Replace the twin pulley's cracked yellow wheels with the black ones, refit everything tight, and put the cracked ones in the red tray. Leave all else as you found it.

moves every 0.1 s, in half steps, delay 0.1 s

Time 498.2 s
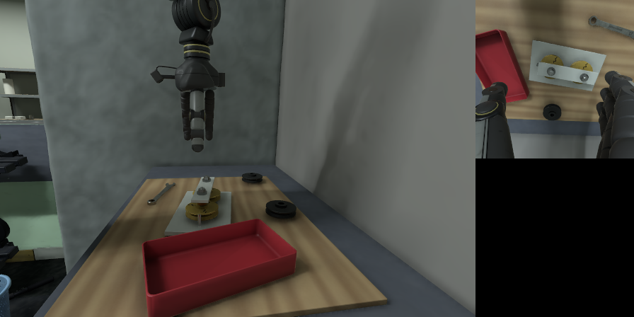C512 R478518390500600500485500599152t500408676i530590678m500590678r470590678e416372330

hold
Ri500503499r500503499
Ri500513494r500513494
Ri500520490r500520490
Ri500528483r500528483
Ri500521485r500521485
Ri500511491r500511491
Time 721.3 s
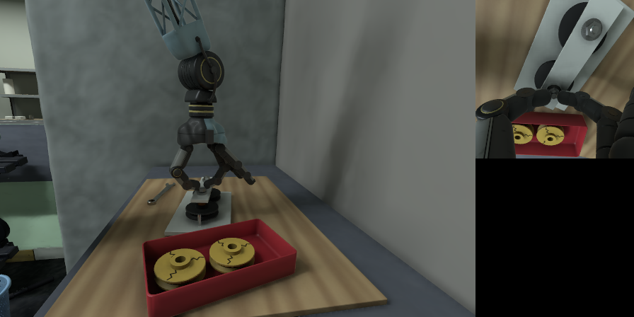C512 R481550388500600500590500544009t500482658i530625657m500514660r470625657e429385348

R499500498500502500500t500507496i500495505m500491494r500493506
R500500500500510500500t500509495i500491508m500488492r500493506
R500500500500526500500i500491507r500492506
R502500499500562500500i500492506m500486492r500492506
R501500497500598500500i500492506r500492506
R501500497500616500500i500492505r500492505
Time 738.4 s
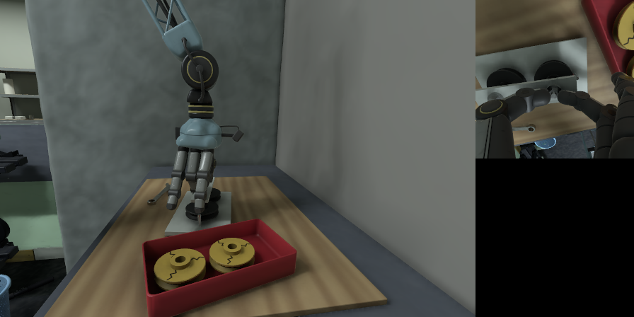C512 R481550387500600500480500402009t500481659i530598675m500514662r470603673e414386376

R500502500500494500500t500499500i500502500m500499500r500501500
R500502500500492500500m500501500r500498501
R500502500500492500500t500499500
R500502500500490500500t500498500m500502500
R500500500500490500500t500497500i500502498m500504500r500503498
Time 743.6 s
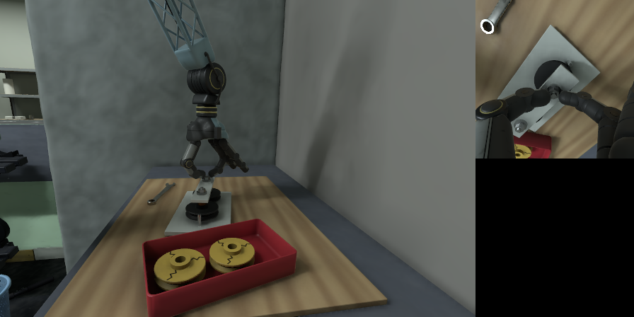C512 R481551414500600500579500561010t500482658i530623658m500515660r470625657e430392361

Rt500499499m500499499
Rt500506496i500499500m500490494r500498501
Rt500513493i500497503m500480487r500495504
Rt500518489i500493505m500472480r500493506
Ri500493506r500492506
Rt500519489i500492506m500470479r500492506
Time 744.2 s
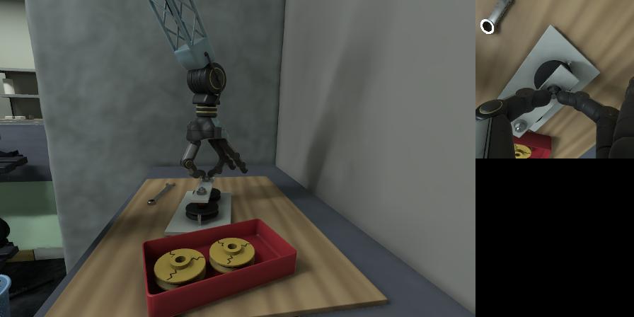C512 R481551414500600500579500561008t500482658i530617664m500514661r470619662e430392361

Ri500492505r500492506
Rt500519488i500492505r500492505
Ri500493504m500470478r500492505
R500500500500502500500i500492505r500492505
R500500500500516500500i500493504r500492505
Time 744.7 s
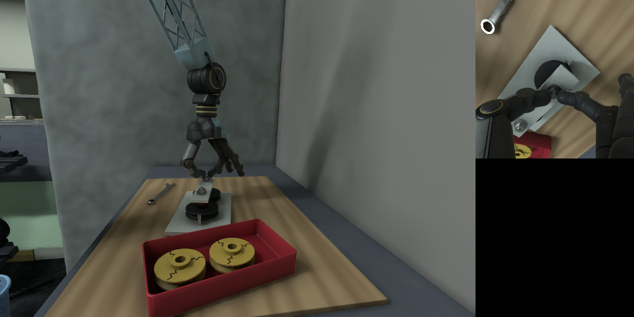C512 R481550414500600500579500561008t500482658i530606671m500514661r470607670e430392361

R500500500500532500500i500494503r500492504
R502500499500540500500
R502502499500542500500
R502502499500530500500i500497501r500497501
hold
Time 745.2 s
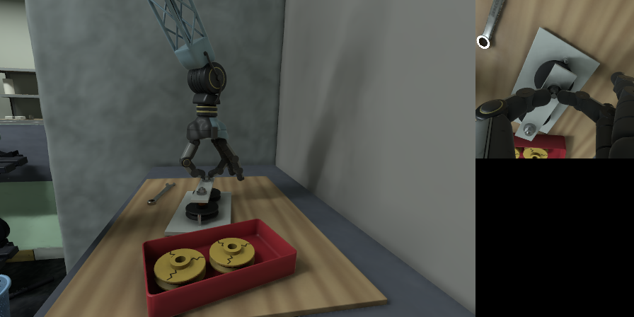C512 R481550414500600500592500538009t500482659i530598675m500514662r470597675e428391365

hold
R500502500500498500500t500516490i500499500m500474483
R500502500500494500500t500506496i500501500m500489494
R500502500500492500500t500499500m500499500r500501500
R500502500500490500500m500501500
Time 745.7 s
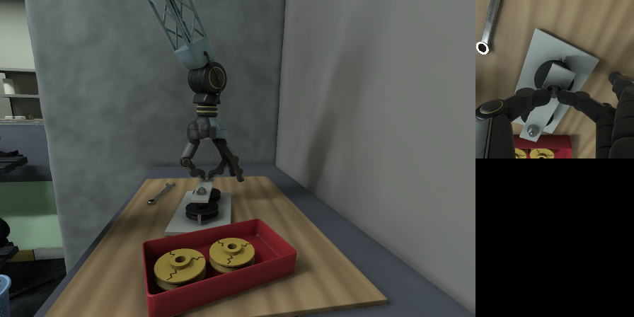C512 R481550414500600500592500538009t500481659i530595676m500514662r470595676e428391364

R500502500500490500500t500499500
R500500500500490500500t500498500m500502500
R500490500t500497500m500504500
R500480500t500499500i500508496m500503500r500508496
R499466498t500497499i500516491m500504499r500516490
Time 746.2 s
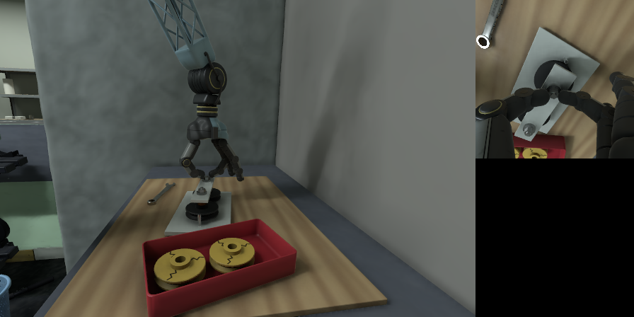C512 R481550414500600500589500545013t500479659i530597676m500516662r470596676e428391364

R497456497t500495499i500521487m500506499r500520487
R490436492t500492499i500518487m500509499r500516489
R478418486t500489500i500510492m500510499r500511492
R466406478t500489500i500507494m500511499r500508494
R456406472500500500500t500488505m500511503r500506495
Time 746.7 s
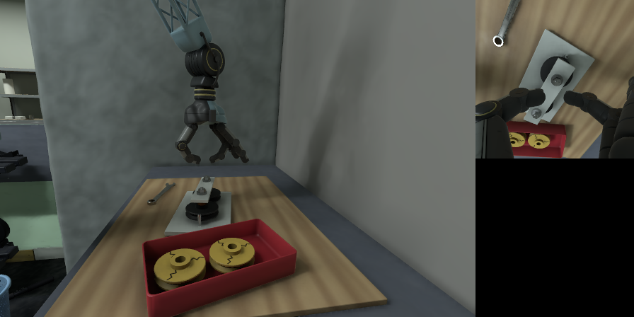C512 R478534412500600500589500545033t500470658i530620661m500527660r470619661e418379357

R453416469t500488509i500503497m500511508
R454430466t500493507m500508508
R461450474i500501499
R473468484
R486486493t500499501
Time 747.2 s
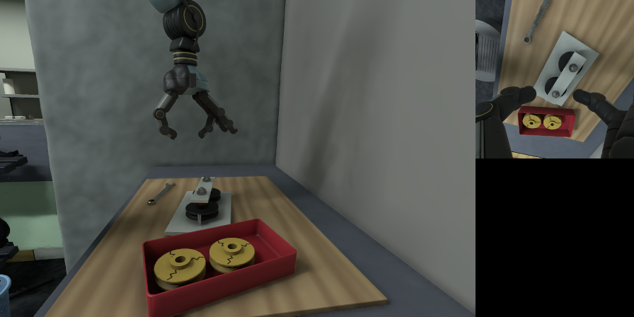C512 R467517406501600500589499545059t500458666i530624657m500540668r470624657e403368348

R496496495t500500499
hold
Rt500500499
hold
hold
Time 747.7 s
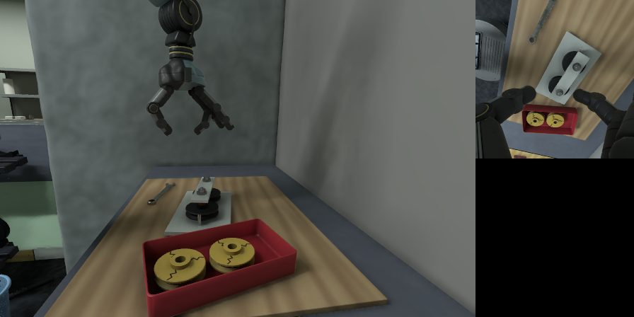C512 R466516405500600500589500545059t500458666i530624657m500540669r470624657e403367348

hold
R500500500
hold
hold
hold
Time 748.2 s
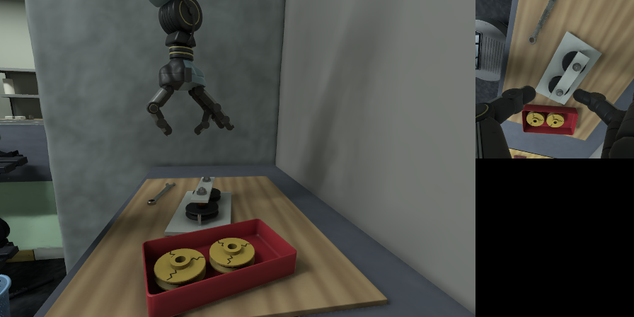C512 R466516405500600500589500545059t500458667i530624657m500540669r470624657e403367348

hold
